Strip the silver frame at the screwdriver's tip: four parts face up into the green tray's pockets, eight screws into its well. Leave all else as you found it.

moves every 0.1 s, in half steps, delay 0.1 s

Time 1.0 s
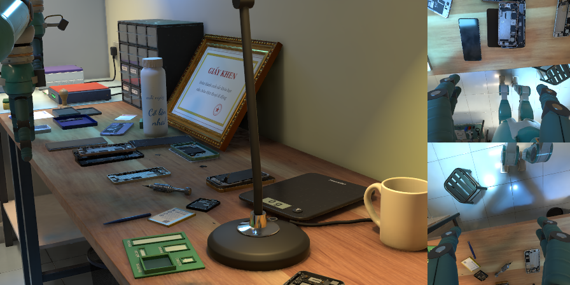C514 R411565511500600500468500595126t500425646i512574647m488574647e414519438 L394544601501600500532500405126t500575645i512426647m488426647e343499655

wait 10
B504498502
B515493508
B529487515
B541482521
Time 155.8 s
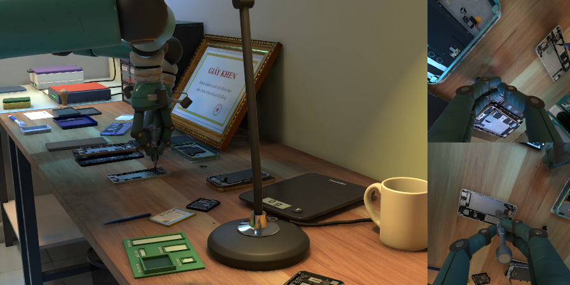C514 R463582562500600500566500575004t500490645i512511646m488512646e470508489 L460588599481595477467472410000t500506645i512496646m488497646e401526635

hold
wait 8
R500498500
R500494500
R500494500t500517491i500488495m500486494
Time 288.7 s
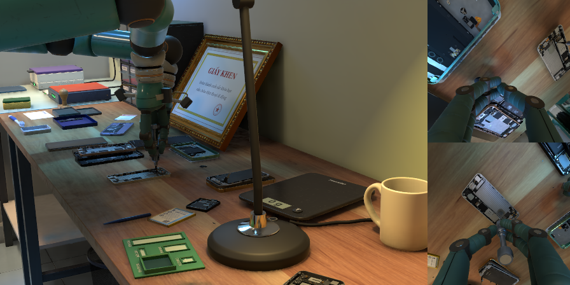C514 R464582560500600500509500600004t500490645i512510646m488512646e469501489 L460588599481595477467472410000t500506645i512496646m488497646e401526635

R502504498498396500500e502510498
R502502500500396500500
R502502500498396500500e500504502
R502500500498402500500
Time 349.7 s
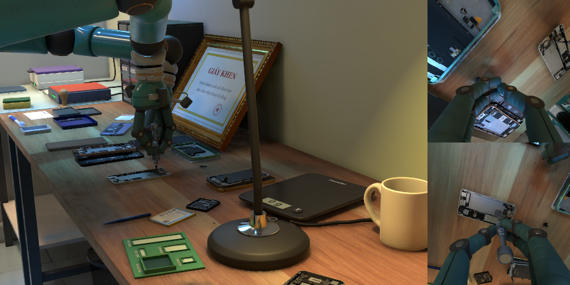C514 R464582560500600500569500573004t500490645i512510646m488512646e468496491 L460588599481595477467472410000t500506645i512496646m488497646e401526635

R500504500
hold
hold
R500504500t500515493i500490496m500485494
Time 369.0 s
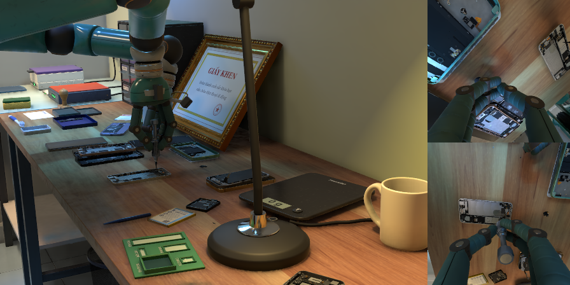C514 R463580560500600500592500538004t500490645i512510646m488512646e467493492 L460589599481595477467472410000t500506645i512496646m488497646e401526635

R503498504502606500500e495484505
R502500502502606500500
R502498502502606500500
R502502500500606500500e495488507
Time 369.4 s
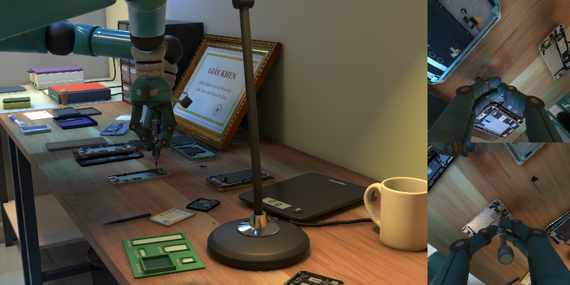C514 R464580561500600500592500462004t500490645i512510646m488512646e466490493 L460588599481595477466472410000t500506645i512496646m488497646e401526635

R504500499500598500500
R502504500502562500500
R502508500502524500500
R502510500t500517492i500490496m500483493
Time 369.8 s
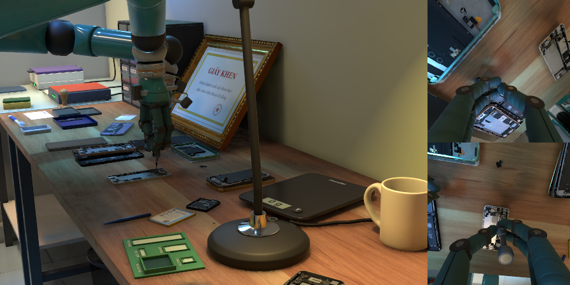C514 R464581561500600500557500418004t500490645i512510646m488512646e465489494 L460588599481595477467472410000t500506645i512496646m488497646e401526635

R500510500t500513494i500493497m500486494
hold
R500504500
R500504500i500492497
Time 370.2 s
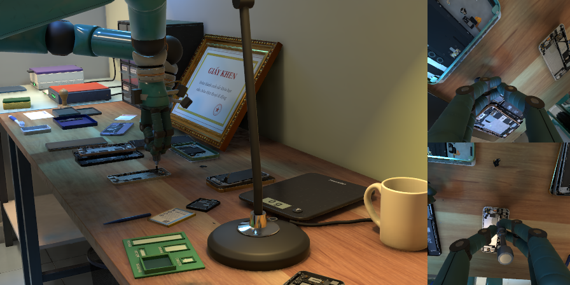C514 R465582561500600500557500418004t500490645i512510646m488512646e465490494 L460588599481595477466472410000t500506645i512496646m488497646e401526635

R500504500
hold
Rt500515493i500491496m500485493
Rt500517491i500489495m500483492
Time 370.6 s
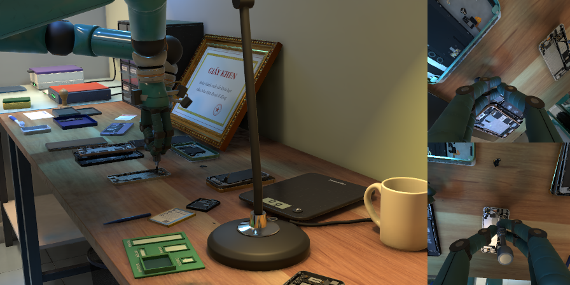C514 R465583561500600500557500418004t500490645i512510646m488512646e465490494 L460588599481595477466472410000t500506645i512496646m488497646e401526635

Rt500519490i500487494m500482491
Ri500488495m500482492
hold
hold
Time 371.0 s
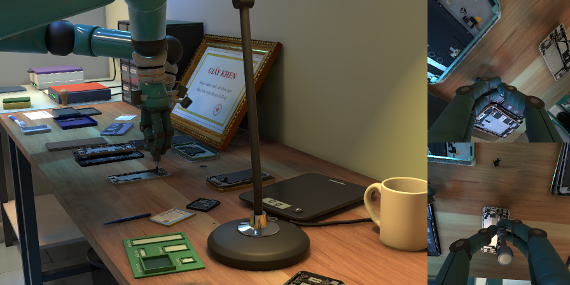C514 R465583561500600500557500418004t500490645i512510646m488512645e465490494 L460588599481595477467472410000t500506645i512496646m488497646e401526635

hold
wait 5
R500498500
R500494500
R500494500t500517492i500490496m500484493
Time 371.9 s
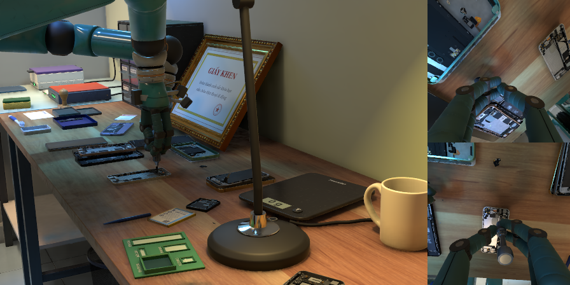C514 R465583561500600500557500418004t500490645i512510646m488512645e465490494 L460588599481595477466472410000t500506645i512496646m488497646e401526635

Rt500513494i500493497m500486494
R500498498
hold
R500502498
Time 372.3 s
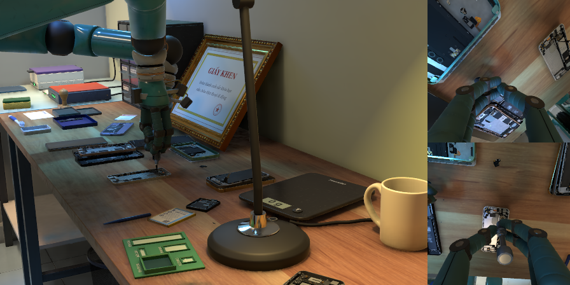C514 R464582561500600500557500418004t500490645i512510646m488512646e465490494 L460588599481595477466472410000t500506645i512496646m488497646e401526635

hold
R500504500
R500504500
R500504500
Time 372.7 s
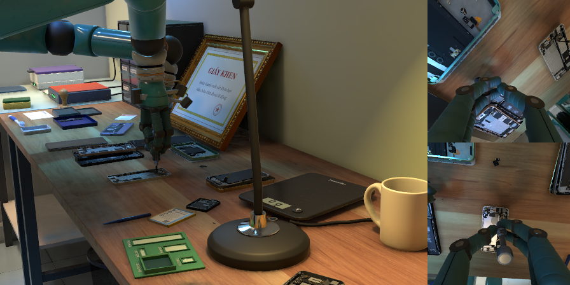C514 R464582561500600500557500418004t500490645i512510646m488512646e465490494 L460588599481595477466472410000t500506645i512496646m488497646e401526635

R500504500
Re497494507
Rt500514493i500492497
Rt500517492i500490496m500484493
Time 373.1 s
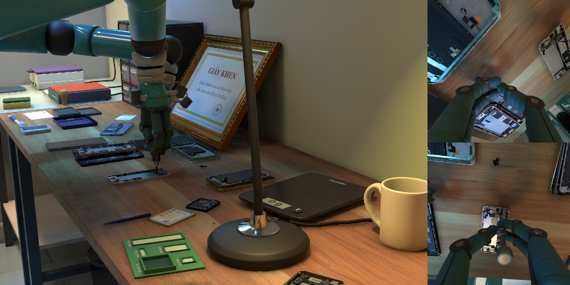C514 R464583561501600500557500418004t500490645i512510646m488512646e465489494 L460588599481595477466472410000t500506645i512496646m488497646e401526635

Rt500518490i500488495m500483492
Rt500519490m500482492
hold
hold
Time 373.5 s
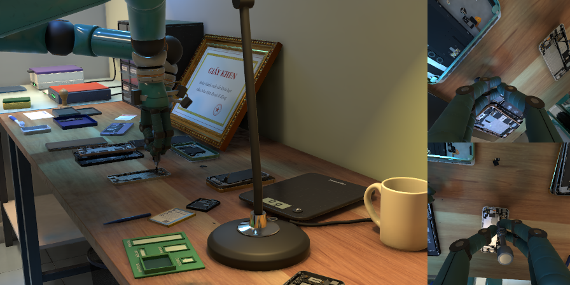C514 R464583561501600500557500418004t500490645i512510646m488512645e465489494 L460588599481595477467472410000t500506645i512496646m488497646e401526635

hold
hold
hold
hold
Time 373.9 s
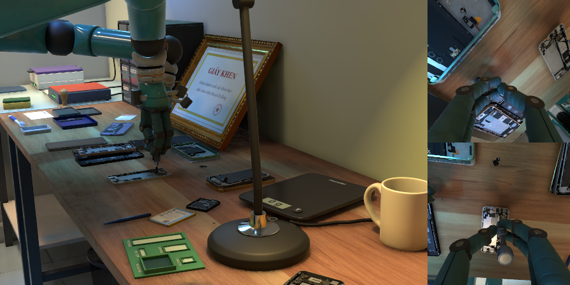C514 R464583561501600500557500418004t500490645i512510646m488512645e465489494 L460588599481595477466472410000t500506645i512496646m488497646e401526635

hold
hold
R500500500
R498496500
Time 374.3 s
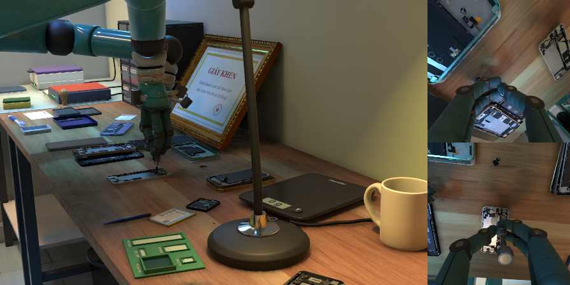C514 R464583561500600500557500418004t500490645i512510646m488512646e465489494 L460588599481595477466472410000t500506645i512496646m488497646e401526635

Rt500517492i500490496m500484493
Rt500513494i500493497m500486494
R500502502
hold
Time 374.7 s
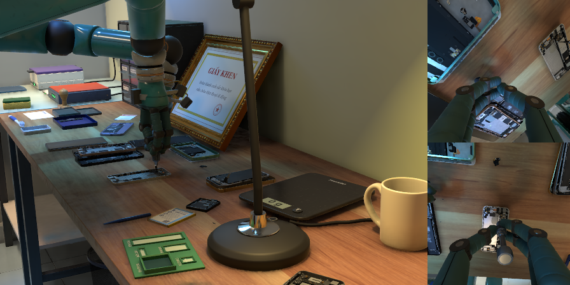C514 R464582561500600500557500418004t500490645i512510646m488512646e465489494 L460588599481595477466472410000t500506645i512496646m488497646e401526635

R500504500
R500504500
hold
Rt500515492i500491496m500485493
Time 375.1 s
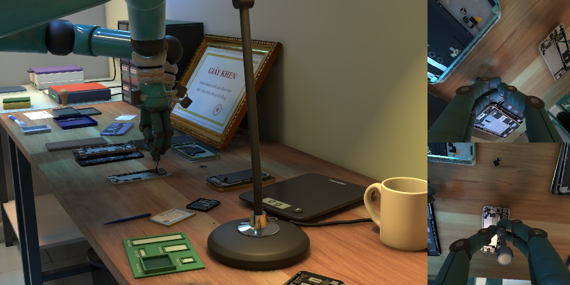C514 R464583561501600500557500418004t500490645i512510646m488512646e465489495 L460588599481595477466472410000t500506645i512496646m488497646e400526635

Rt500517492i500489496m500483493
Rt500519490i500488495m500482492
hold
hold
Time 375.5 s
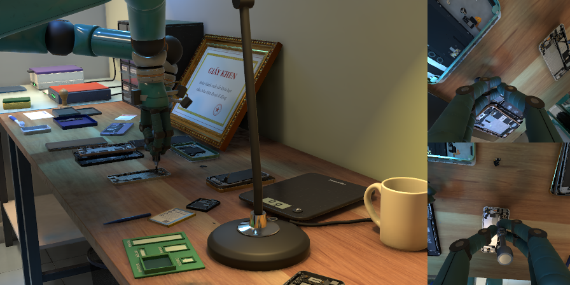C514 R464583561500600500557500418004t500490645i512510646m488512645e465489495 L460588599481595477467472410000t500506645i512496646m488497646e400526635

hold
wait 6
R500500498
R500498498
Rt500517492i500490496m500484493
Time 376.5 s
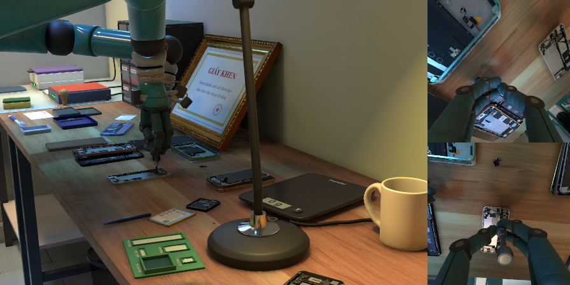C514 R464583561500600500557500418004t500490645i512510646m488512645e465489494 L460588599481595477466472410000t500506645i512496646m488497646e401526635

Rt500513494i500493497m500487494
R500500500
R500502500
R500504500
R500504500
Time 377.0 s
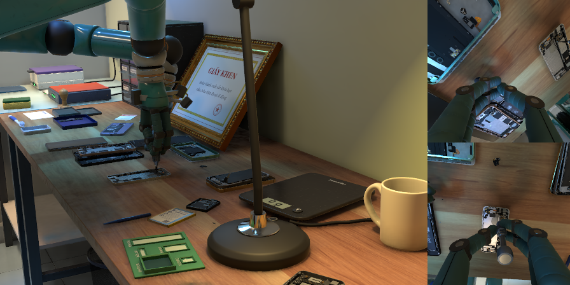C514 R464583561500600500557500418004t500490645i512510646m488512645e465489494 L460588599481595477466472410000t500506645i512496646m488497646e401526635

Rt500515493i500492497m500486494
Rt500517492i500490496m500484493
Rt500518490i500489495m500483492
Rt500519490i500488495m500482492
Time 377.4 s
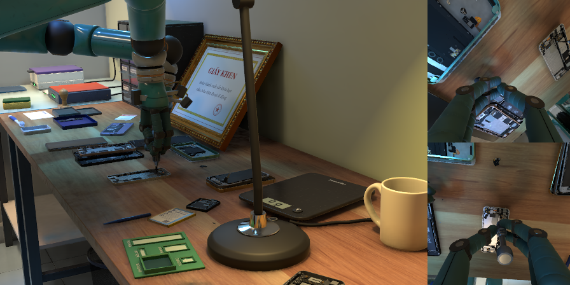C514 R464583561500600500557500418004t500490645i512510646m488512645e465489494 L460588599481595477467472410000t500506645i512496646m488497646e400526635

hold
hold
hold
hold
hold
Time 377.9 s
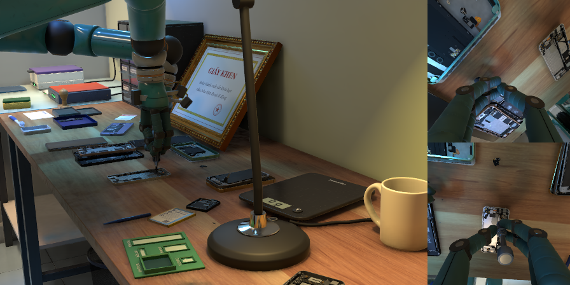C514 R464583561500600500557500418004t500490645i512510646m488512645e465489494 L460588599481595477467472410000t500506645i512496646m488497646e401526635

hold
hold
hold
hold
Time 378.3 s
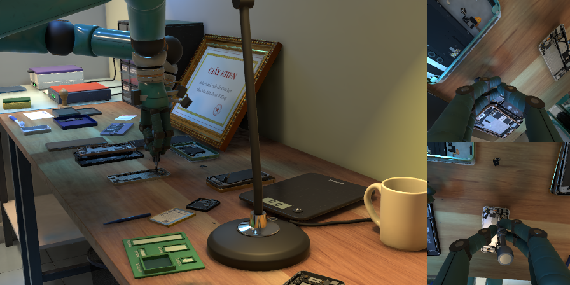C514 R464583561500600500557500418004t500490645i512510646m488512645e465489494 L460588599481595477466472410000t500506645i512496646m488497646e401526635

R498504500498470500500
R498504500498440500500
R498504498498416500500
R497504496500404500500e505514493
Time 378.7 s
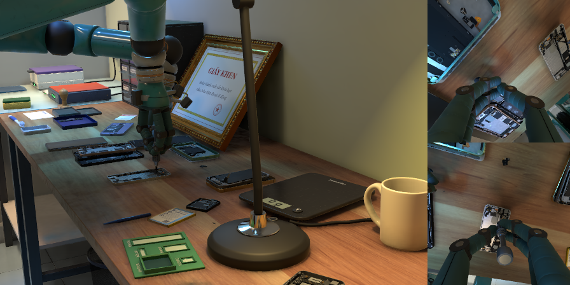C514 R464583561500600500578500437004t500490645i512510646m488512645e466491494 L460588599481595477466472410000t500506645i512496646m488497646e401526635

R497504496500398500500
R497504496498396500500e504510497
R497504496498394500500
R497504496498396500500
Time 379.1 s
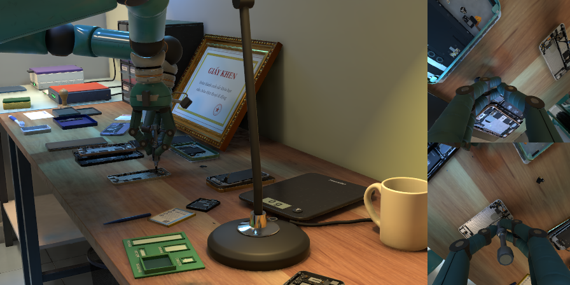C514 R464583560500600500600500497004t500490645i512510646m488512645e466493492 L460588599481595477467472410000t500506645i512496646m488497646e400526635

R499504496498396500500e507516493
R499504496498404500500
R499504496500440500500
R500504498500476500500
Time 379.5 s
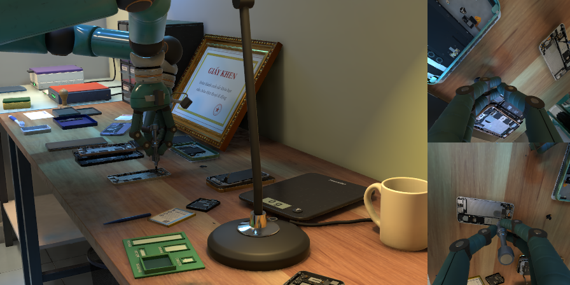C514 R463583560500600500576500566004t500490645i512510646m488512645e467496491 L460589599481595477467472410000t500506645i512496646m488497646e401526635

hold
hold
hold
hold
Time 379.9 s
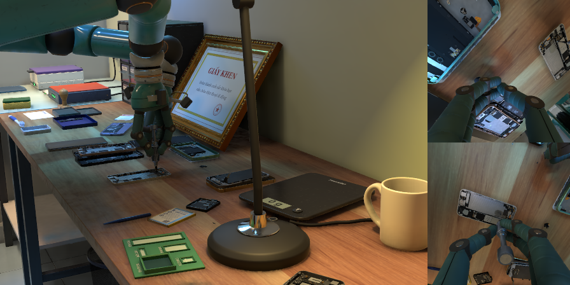C514 R463583560501600500568500573004t500490645i512510646m488512645e467496491 L460588599481595477466472410000t500506645i512496646m488497646e401526635

hold
hold
hold
hold
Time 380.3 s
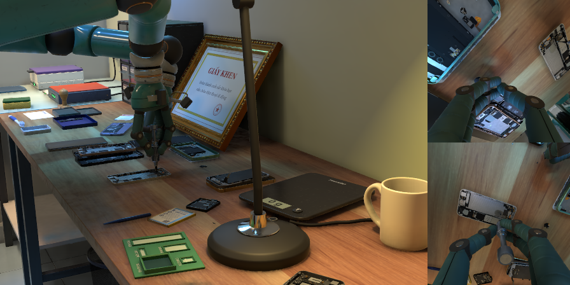C514 R463583560501600500568500573004t500490645i512510646m488512645e467496491 L460588599481595477467472410000t500506645i512496646m488497646e401526635

hold
hold
hold
R500504498500472500500e500498500
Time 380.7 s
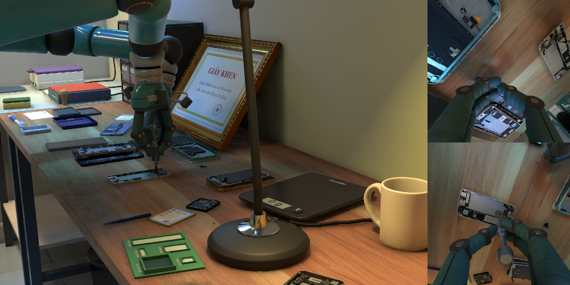C514 R463583560501600500568500573004t500490645i512510646m488512645e467496491 L460588599481595477466472410000t500506645i512496646m488497646e401526635

R501504496498440500500
R501504496498416500500
R503504495498404500500e503510493
R503504495498398500500
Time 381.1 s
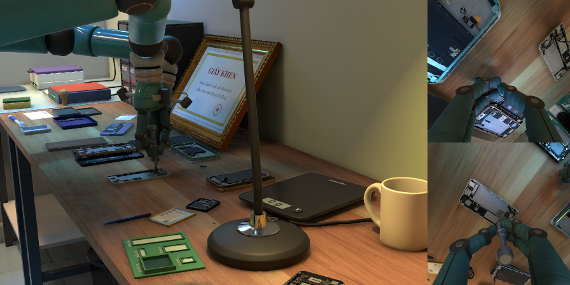C514 R463583560501600500536500593004t500490645i512510646m488512645e468497490 L460588599481595477466472410000t500506645i512496646m488497646e401526635

R504504497498396500500e503510493
R504504497498394500500
R504504497498394500500e501504496
R504504497498396500500
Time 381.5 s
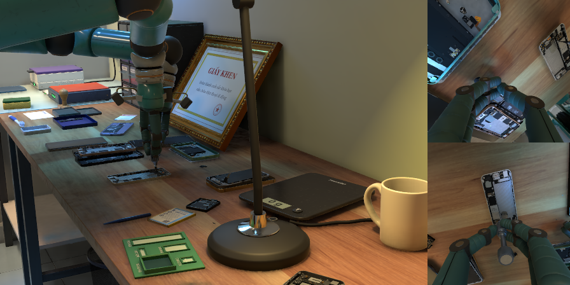C514 R464583559500600500453500588004t500490645i512510646m488512645e468499489 L460588599481595477467472410000t500506645i512496646m488497646e401526635

R502504500498404500500
R502504500500438500500
R502504498500476500500
R500504498
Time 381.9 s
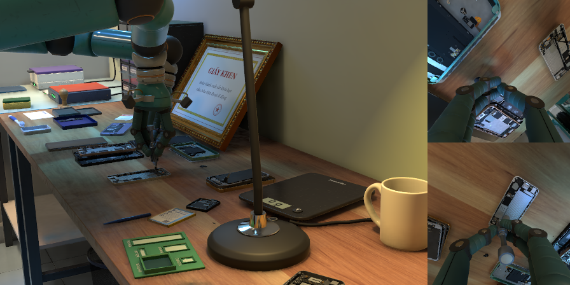C514 R465583559500600500414500552004t500490645i512510646m488512645e469500488 L460588599481595477466472410000t500506645i512496646m488497646e401526635

hold
hold
hold
hold
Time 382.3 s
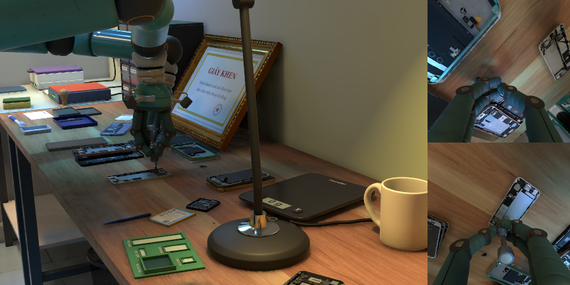C514 R465583559500600500413500550004t500490645i512510646m488512645e469500488 L460588599481595477466472410000t500506645i512496646m488497646e401526635

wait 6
R500502500
R500498500
hold
Rt500517492i500490496m500484493
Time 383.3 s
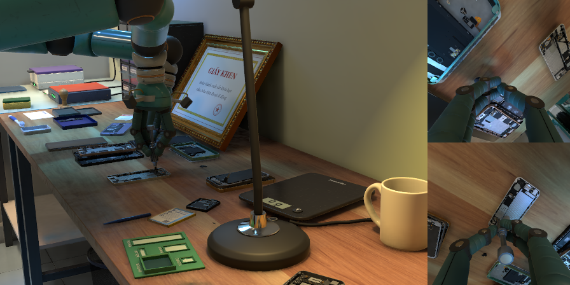C514 R465582559500600500413500550004t500490645i512510646m488512645e469500488 L460588599481595477467472410000t500506645i512496646m488497646e401526635

R500500500t500513494i500493497m500487495
R500502500
R500504500
Ri500492497
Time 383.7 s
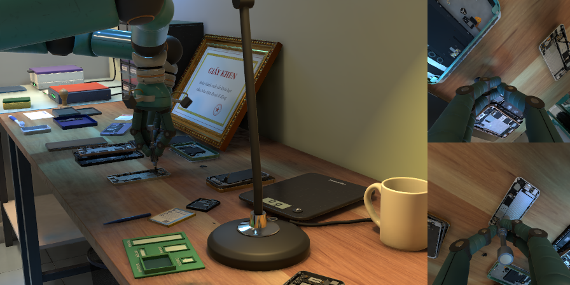C514 R465582559500600500413500550004t500490645i512510646m488512646e469500488 L460588599481595477466472410000t500506645i512496646m488497646e401526635

R500504500t500515493i500491497m500485494
Rt500517492i500489496m500483493
Rt500519490i500487495m500482492
hold
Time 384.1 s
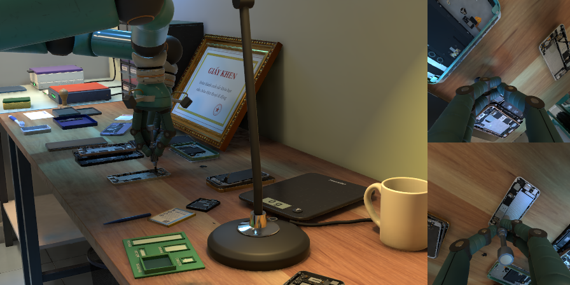C514 R465583559500600500413500550004t500490645i512510646m488512645e469500488 L460588599481595477466472410000t500506645i512496646m488497646e401526635

Ri500488495
hold
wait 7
R500502500
R500500500
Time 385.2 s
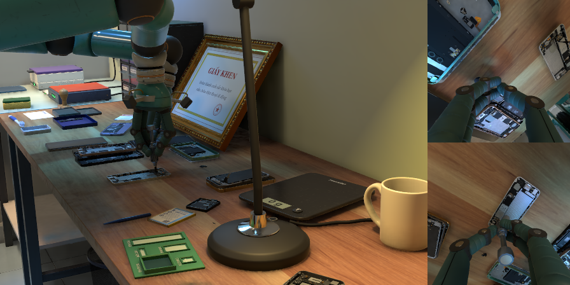C514 R465582559500600500413500550004t500490645i512510646m488512645e469500488 L460588599481595477466472410000t500506645i512496646m488497646e401526635

R500498500
Rt500517492i500490496m500484493
R500502500t500513494i500493497m500486495
hold
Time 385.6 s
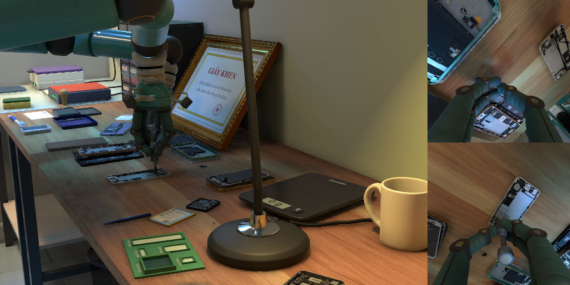C514 R465582559500600500413500550004t500490645i512510646m488512646e469500488 L460588599481595477466472410000t500506645i512496646m488497646e401526635

R500504500
R500506500t500515492i500491496m500485493
Rt500514494m500486494
Rt500516492i500490496m500484493
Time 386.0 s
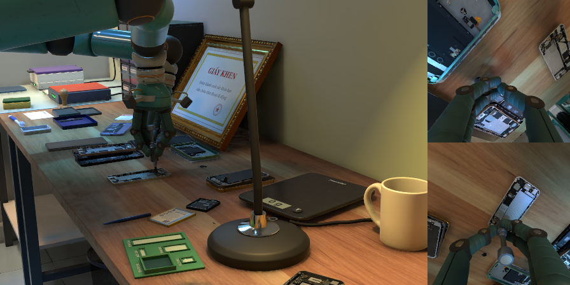C514 R464583559500600500413500550004t500490645i512510646m488512646e469500488 L460588599481595477466472410000t500506645i512496646m488497646e401526635

Rt500518491i500489496m500483493
Rt500519490i500488495m500482492
hold
hold
